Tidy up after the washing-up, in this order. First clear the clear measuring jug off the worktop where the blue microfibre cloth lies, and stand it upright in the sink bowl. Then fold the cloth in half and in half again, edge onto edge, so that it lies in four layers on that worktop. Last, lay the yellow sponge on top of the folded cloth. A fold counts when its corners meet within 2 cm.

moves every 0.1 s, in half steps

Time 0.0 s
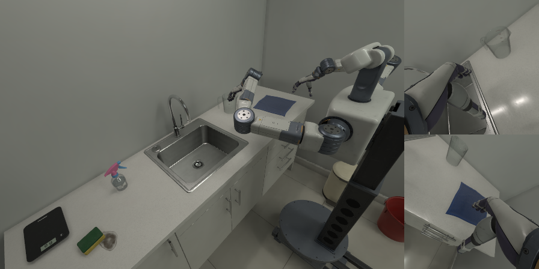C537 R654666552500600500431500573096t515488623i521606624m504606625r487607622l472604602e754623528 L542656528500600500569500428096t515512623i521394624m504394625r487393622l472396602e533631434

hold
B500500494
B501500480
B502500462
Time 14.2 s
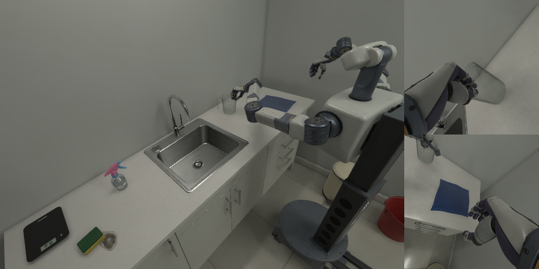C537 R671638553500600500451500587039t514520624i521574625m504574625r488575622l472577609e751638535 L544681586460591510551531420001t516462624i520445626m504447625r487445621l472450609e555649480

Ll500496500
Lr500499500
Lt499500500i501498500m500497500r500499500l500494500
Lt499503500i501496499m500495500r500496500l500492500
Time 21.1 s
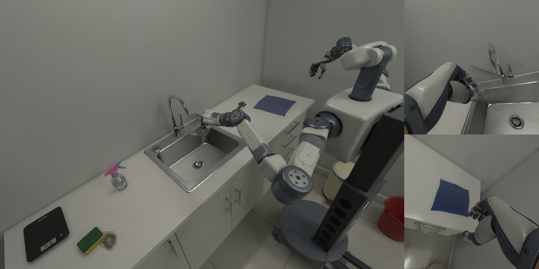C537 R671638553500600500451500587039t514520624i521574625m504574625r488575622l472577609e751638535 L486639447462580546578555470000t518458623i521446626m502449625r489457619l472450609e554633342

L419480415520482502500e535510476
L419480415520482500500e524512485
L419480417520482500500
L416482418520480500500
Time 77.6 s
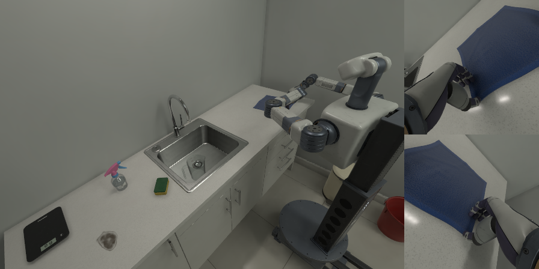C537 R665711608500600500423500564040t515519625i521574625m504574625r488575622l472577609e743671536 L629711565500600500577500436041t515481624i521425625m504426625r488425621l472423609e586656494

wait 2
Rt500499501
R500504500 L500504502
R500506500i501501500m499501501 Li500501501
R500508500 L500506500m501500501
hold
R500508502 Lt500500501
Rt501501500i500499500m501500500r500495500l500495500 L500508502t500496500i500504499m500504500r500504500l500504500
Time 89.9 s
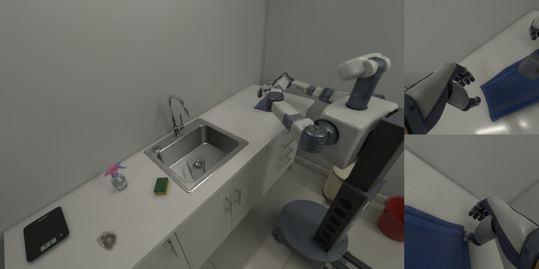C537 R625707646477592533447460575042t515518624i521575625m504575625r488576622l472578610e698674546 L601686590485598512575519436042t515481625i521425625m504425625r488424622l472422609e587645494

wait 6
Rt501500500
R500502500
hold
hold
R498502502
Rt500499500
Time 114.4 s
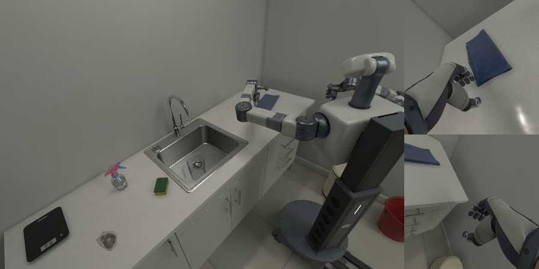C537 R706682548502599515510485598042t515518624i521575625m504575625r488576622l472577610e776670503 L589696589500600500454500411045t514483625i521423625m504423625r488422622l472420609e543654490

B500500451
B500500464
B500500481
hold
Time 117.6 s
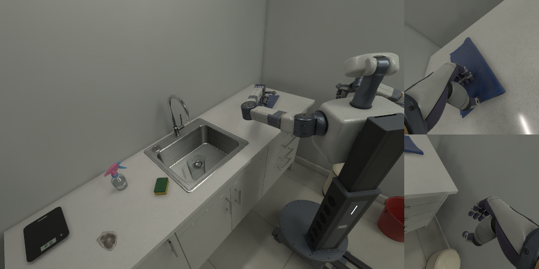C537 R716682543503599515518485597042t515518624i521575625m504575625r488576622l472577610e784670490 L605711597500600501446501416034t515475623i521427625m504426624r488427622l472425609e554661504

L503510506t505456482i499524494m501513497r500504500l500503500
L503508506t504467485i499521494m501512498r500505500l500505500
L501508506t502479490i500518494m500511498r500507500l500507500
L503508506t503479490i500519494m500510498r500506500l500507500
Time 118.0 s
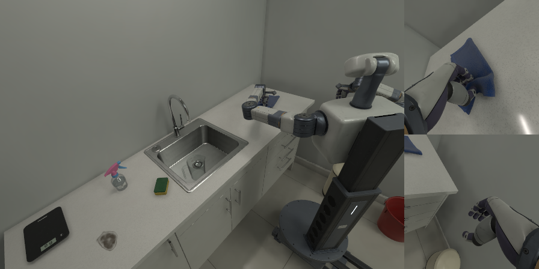C537 R716682543503599515518485597042t515518624i521575625m504575625r488576622l472577610e784670490 L606711598500600501446501416004t518454618i521436624m504436623r488434622l472432609e555662505

L503510506t503478488i500521493m500510497r500505500l500506500
L505510509t502477487i499522492m500510497r500504500l501505500
L505510509t502476486i499523492m500511497r500504500l501504500
L505512509t502475486
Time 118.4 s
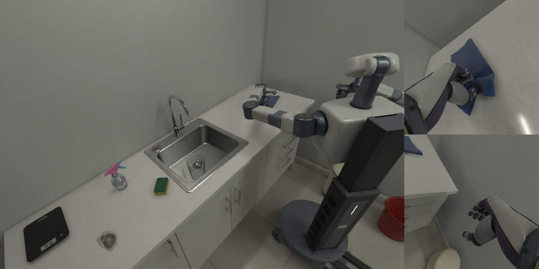C537 R716682543503599515518485597042t515518624i521575625m504575625r488576622l472577610e784670490 L607711600500600501446501416003t518455619i521437624m504438624r488439622l473437609e557662506

L503512506t503474485i498523491m501511496r500503500l500502500
L503512506t502472484i498523490m501511496r500503500l500503500
Li499524490m501511496
hold
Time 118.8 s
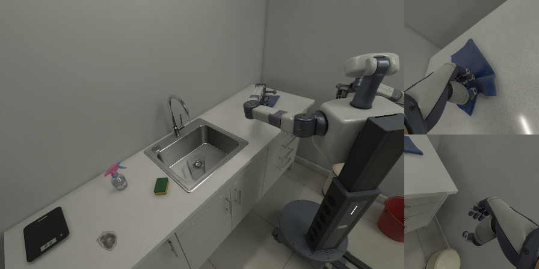C537 R716682543503599515518485597042t515518624i521575625m504575625r488576622l472577610e784670490 L607711601500600501446501416002t520455620i524437625m504439624r488443622l473441609e558662507

L500512500t501472483m500511495r500501500l500501500
Li496525490m500511495
hold
Lt501471483m501512496r500501500l500501500
L500512500i496525489m501512495r500502500
Lt502470482i496526489l500501500
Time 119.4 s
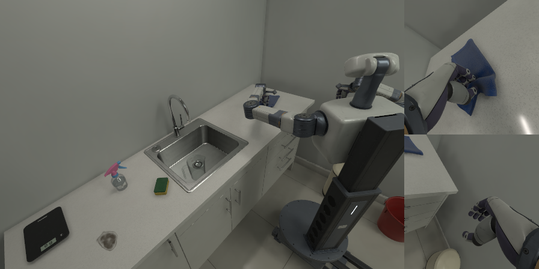C537 R716682543503599515518485597042t515518624i521575625m504575625r488576622l472577610e784670490 L607711601500600501446501416000t521455620i527438625m504441624r488444622l473442609e558662507

Lm501512495l500502500
Lr499501500
L500500502500500500500t500469481
L502482504i494526489m501511495r500501500
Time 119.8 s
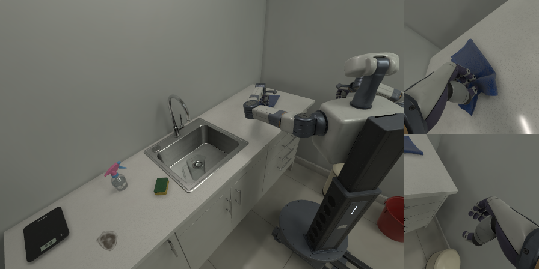C537 R716682543503599515518485597042t515518624i521575625m504575625r488576622l472577610e784670490 L607710601501600501446501416000t521455620i526437626m504442625r487446622l472444609e558662507

L505460507504498498500
L509436511507498495500t501469481i496528488r500501500l500501500
L514422516511500493500i500529488m501511495r500501500
L523428531517500488500
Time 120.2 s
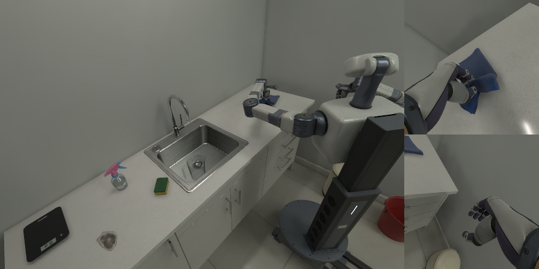C537 R716682543503599515518485597042t515518624i521575625m504575625r488576622l472577610e784670490 L609698604504600507446508416000t521454620i522437626m505442625r487447622l472445609e557658507

L533448548524500485500t501469480i498530487r500501500l500501500
L540482557526500483500m500512494
L542504561528500483500r500501500
L538524555524498485500e535530514
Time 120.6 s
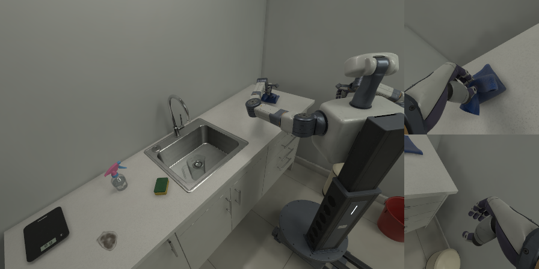C537 R716682544503599515518485597042t515518624i521575625m504575625r488576622l472577610e784670490 L617694615516596524448528419000t520454620i521436627m504442625r487448622l472446609e563661510

L529536543517498488500e533530510
L521540530513500493500e527526507
L514542520509500495500
L507526511t501469481
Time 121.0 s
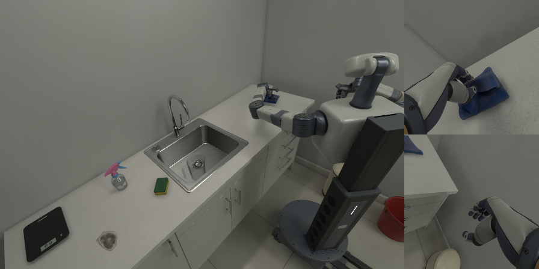C537 R716682544503599515518485597042t515518624i521575625m504575625r488576622l472577610e784670490 L622702621520593531450537422000t520453620i521436627m504442625r487448622l472446609e569666512

L502512504
L500500502502500500500m501513494
hold
Lt501469480i498532486
Lr500501500l500501500
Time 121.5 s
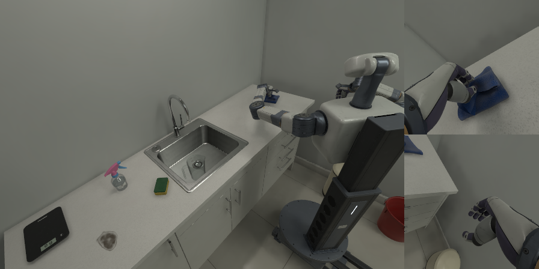C537 R716682544503599515518485597042t515518624i521575625m504575625r488576622l472577610e784670490 L622702622520593532450538422000t520453621i522436627m504442625r487448622l472446609e569667512

hold
Lt501469480
hold
Lt500472483i497529488m501512494r500499500l500499500
Lt497488494i498519493m501505497r500495500l500495500
Lt495508502i499506497m500498499r500492500l500491500
Lt494515504i499502498m500496500r500491500
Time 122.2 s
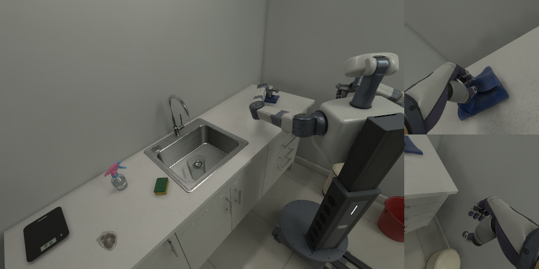C537 R716682544503599515518485597042t515518624i521575625m504575625r488576622l472577610e784670490 L622702622520593532450538422001t520455621i522436627m504441625r487444622l472442609e569667512

Lt494517503m500495500r500493500l500493500
Lt495512502
Lt498506501
Lt500499500m500501500
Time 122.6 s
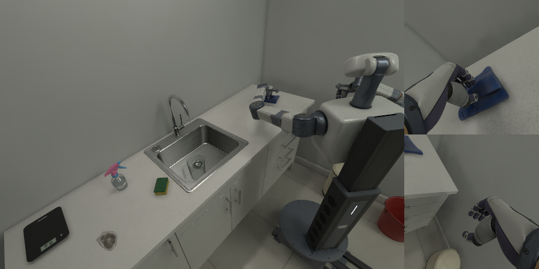C537 R716682544503599515518485597042t515518624i521575625m504575625r488576622l472577610e784670490 L622702622520593532450538422020t514472625i521438625m504437625r487437622l472435609e569667512

L502500500t501501499i500496500m500497500r500496500l500496500
L502498502
L504496504t501506500i500493500m500493500r500493500l500493500
L503494506
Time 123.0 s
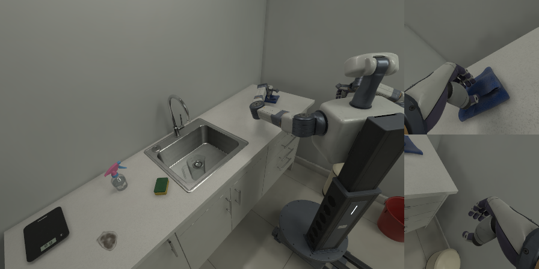C537 R716682544503599515518485597042t515518624i521575625m504575625r488576622l472577610e784670490 L622702622520593532450538422026t515474624i521433625m504433625r487433622l472430609e570667512

L506492505t500510500i500490500m500490500r500490500l500490500
L504488504t500508500r500492500
L502482504
L500476504
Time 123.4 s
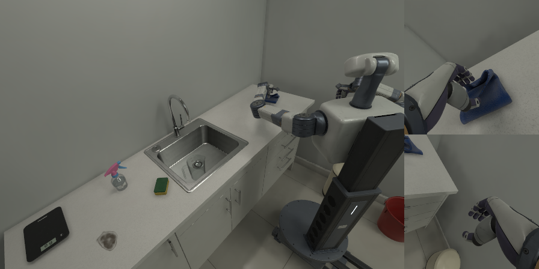C537 R716682544503599515518485597042t515518624i521575625m504575625r488576622l472577610e784670490 L623699623520593532450538422045t515483624i521423625m504423625r487423622l472421609e571666513

L502466502
L500454500
L500444500
L500442500
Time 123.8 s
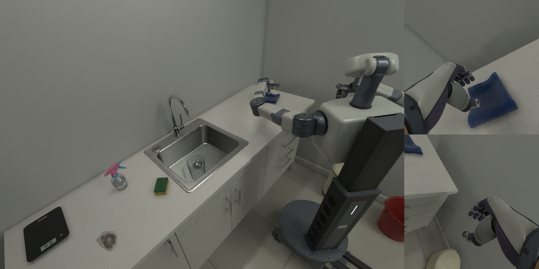C537 R716682544503599515518485597042t515518624i521575625m504575625r488576622l472577610e784670490 L623690623520593532450538422046t515484624i521423625m504423625r487422622l472421609e571662514

L500452500
L500466500
L498480500
hold
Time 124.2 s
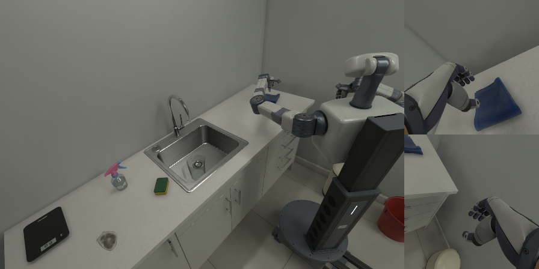C537 R716682544503599515518485597042t515518624i521575625m504575625r488576622l472577610e784670490 L623684623520593532450538422046t515484624i521423625m504423625r487422622l472421609e570658514

hold
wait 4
L502502502
hold
hold
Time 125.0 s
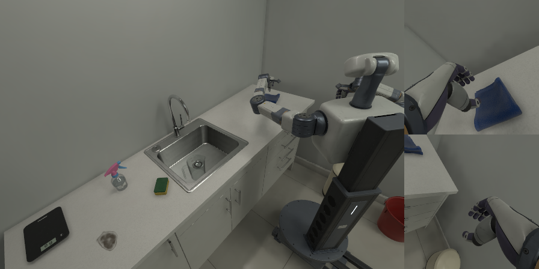C537 R716682544503599515518485597042t515518624i521575625m504575625r488576622l472577610e784670490 L623684623520593532450538422046t515484624i521423625m504423625r487422622l472421609e571658515

hold
L486498484500496500500t500501500i500499500m500499500r500499500l500499500
L469498468500492500500t500502500i500497500m500497500r500498500l500497500
L448500446498486500500r500498500e416492457
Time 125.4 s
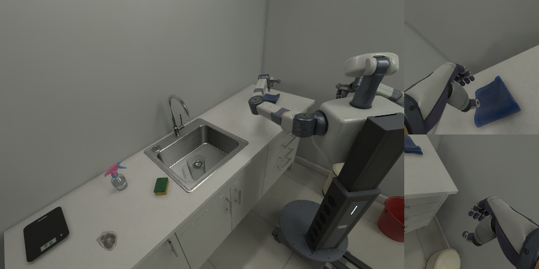C537 R717682544503599515518485597042t515518624i521575625m504575625r488576622l472577610e784670490 L620684621519593532452538421048t515484624i521422625m504422625r487421622l472419609e566659512

L433500430498480500500t500504500i500496500m500497500r500496500l500496500
L415500412498474500500m500498500
L404500399496472500500t500504500i500496500m500496500r500496500l501497500
L397502392496470500500
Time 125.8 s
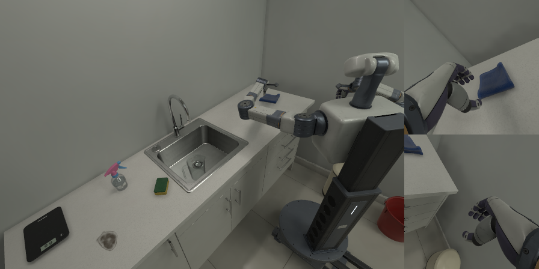C537 R716682544503599515518485597042t515518624i521575625m504575625r488576622l472577610e784670490 L605684605514593534466537414056t515488624i521418625m504418625r487417622l472415609e546657498

L397500392496470500500t500504500i500496500m500496500r500496500l501498500
L399500392496470500500i500498500l500498500
L399500394496470500500t500504500i500496500m500496500r500496500l500496499
L397500392494468499500
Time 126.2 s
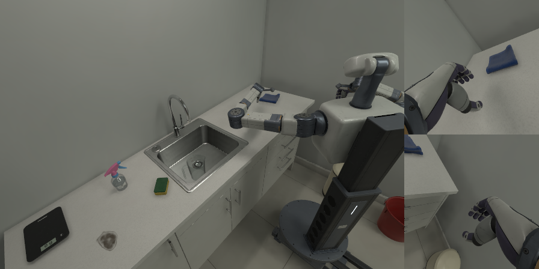C537 R716682544503599515518485597042t515518624i521575625m504575625r488576622l472577610e784670490 L584684584507593535485536408064t515492624i521414625m504414625r487413622l473412609e529657477

L397500394494470499500t500504500i500496500m500496500r500496500l500496499
L395502392496468500500
L397502394496470500500t500504500i500496500m500496500r500496500l500497499
L397502394496470500500
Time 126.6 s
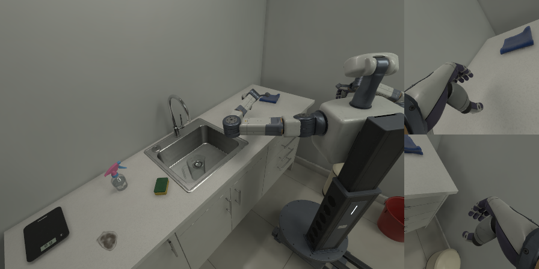C537 R716682544503599515518485597042t515518624i521575625m504575625r488576622l472577610e784670490 L564684562500594534505534406072t515496624i521409625m504410625r487409622l473407608e520653452

L397502394494470499500t500504500i500496500m500496500r500496500l500497499
L397504394496468500500
L397504394496468502500t500505500i500497500m500496500r500496500l500497499e506464374
L397504396496470502500
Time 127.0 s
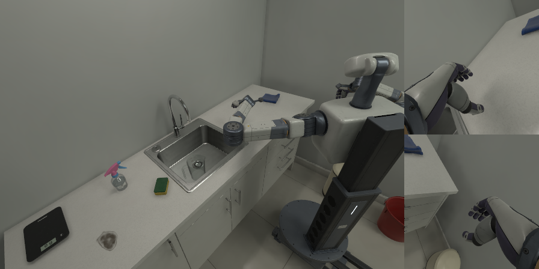C537 R716682544503599515518485597042t515518624i521575625m504575625r488576622l472577610e784670490 L543685541493595531525532408081t515501624i521405625m504405625r487405622l472404607e519645427

L397504394496470500500t500504500i500496500m500496500r500497500l500497499
L397506394496470500500i500497500
L397508394496468500500
L395506394496468500500
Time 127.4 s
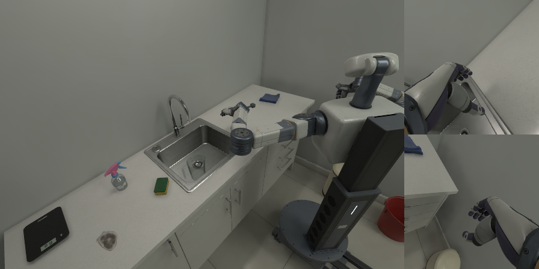C537 R716682544503599515518485597042t515518624i521575625m504575625r488576622l472577610e784670490 L522686520487596527543530415089t514505624i521401625m504402625r487402622l473403606e526638404

L397506396496470498500e546480414
L395508394496470498500e547484425
L397508396498470498500e545482435
L397508396498468498500e545476443
